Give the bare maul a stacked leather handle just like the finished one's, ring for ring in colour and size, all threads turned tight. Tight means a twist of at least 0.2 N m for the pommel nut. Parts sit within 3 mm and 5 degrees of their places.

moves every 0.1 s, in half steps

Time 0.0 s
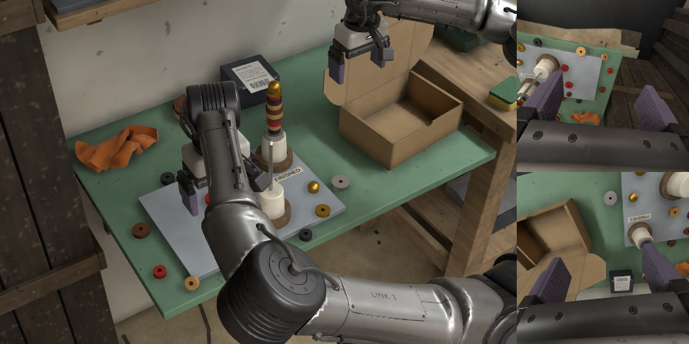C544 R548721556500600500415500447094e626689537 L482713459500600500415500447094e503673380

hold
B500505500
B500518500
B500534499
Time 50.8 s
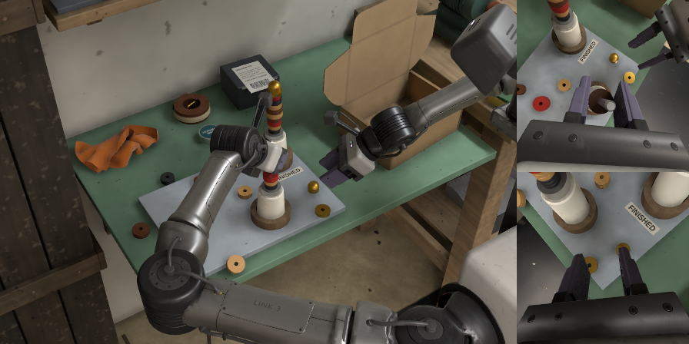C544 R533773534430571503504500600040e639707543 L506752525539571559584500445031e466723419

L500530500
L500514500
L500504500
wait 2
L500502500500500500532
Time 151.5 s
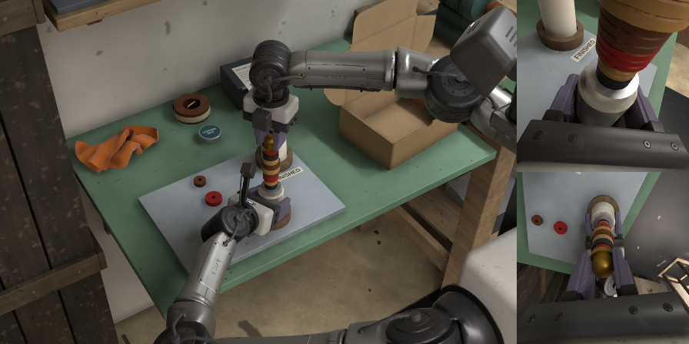C544 R504740523500600500589500454026e584695506 L505782525552534578583500445058e470755408

hold
R500500500500516500500
R500500500500532500500
R500500500500538500500
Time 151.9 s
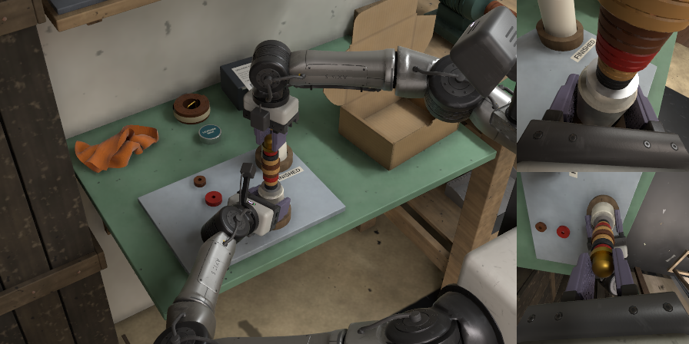C544 R504740523500600500583500445027e584695506 L505782525552534578583500444058e470755408

R498500499500534500500
R498500499500522500500
hold
hold
R500500500500502500529 L499500502500498500536
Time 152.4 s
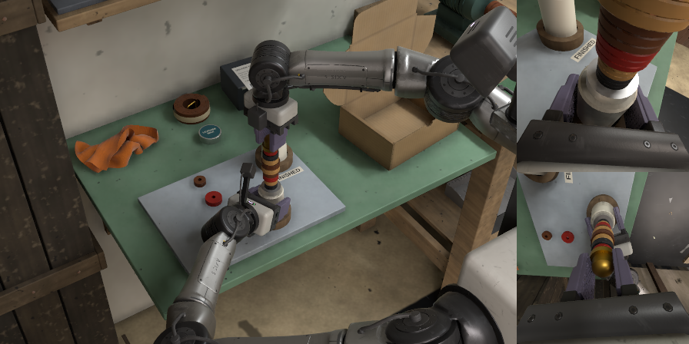C544 R504740523500600500574500432026e583694506 L505782525552534578583500445058e470755408

hold
R500498500 L498500499
L498500499500500500500
hold
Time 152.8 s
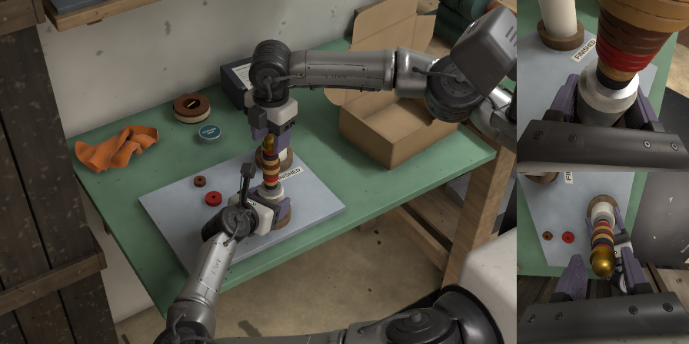C544 R504740523500600500573500432050e583694506 L505782525552534578583500445058e470755408

hold
hold
hold
hold
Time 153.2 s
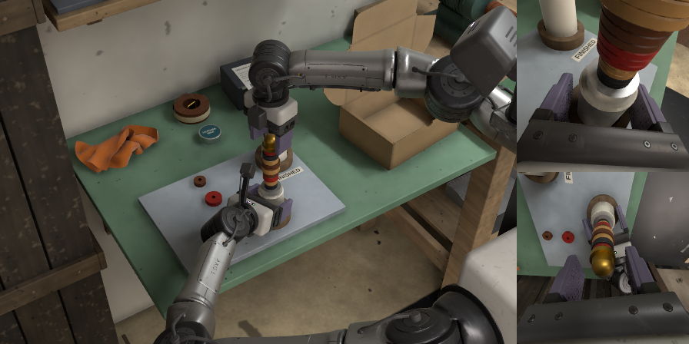C544 R504740522500600500573500432055e583694505 L505782525552534578583500445077e470755408

hold
hold
hold
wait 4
R500496500 L498500499
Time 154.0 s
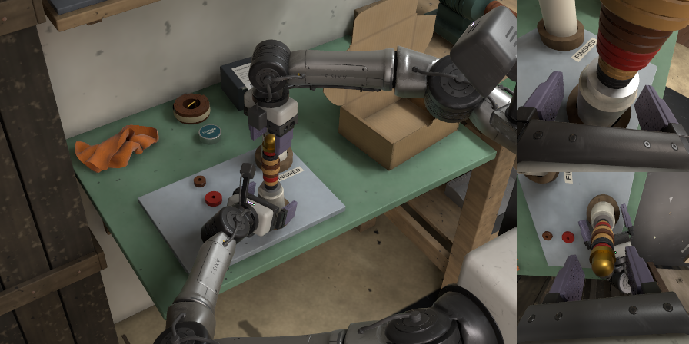C544 R504740523500600500573500432055e583694505 L505782525552534578583500445094e470755408

R500488500 L496498492
R503478499 L489498483
R507456497 L479498467
R516436494 L467494449
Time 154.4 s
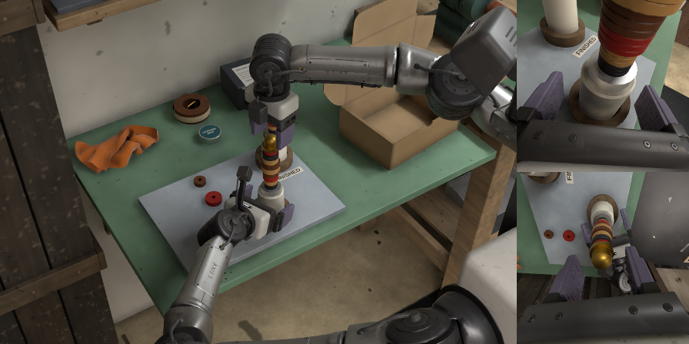C544 R504735522500600500573500432055e584692505 L503782521552534578583500445094e470755404

R532424485e536436507 L457486435
R545426480 L451480429
R553442475 L455476431
R554462473 L462474438
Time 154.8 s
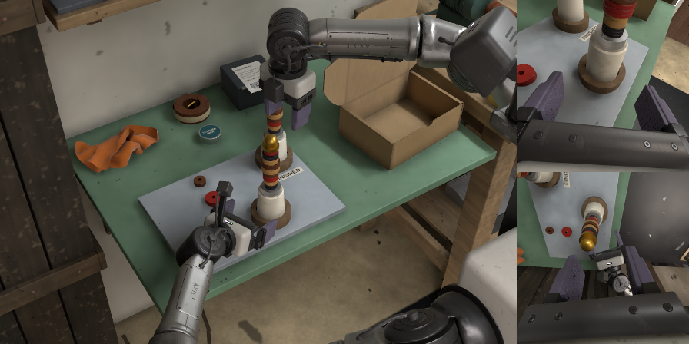C544 R511721519500600501573500432055e594678508 L494779509552534578584500445094e467752389

R544480481 L472478455
R529492488 L481486471
R514498493 L492492487
L498498496
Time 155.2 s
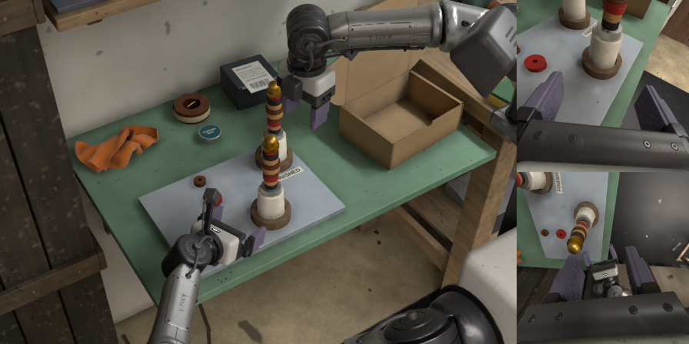C544 R519717515500600500573500432055e601673511 L489775500552534578583500445094e467749382

hold
hold
hold
hold
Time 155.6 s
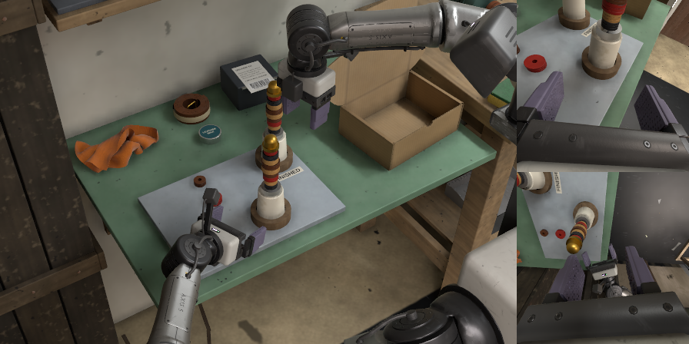C544 R519717515500600500573500432055e601673511 L489775500552534578583500445094e467749382

hold
hold
hold
hold
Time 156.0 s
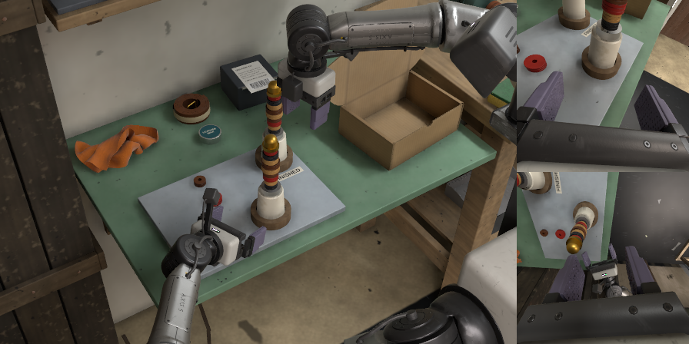C544 R519718515500600500573500432055e601673511 L489775500552534578583500445094e467749382

done
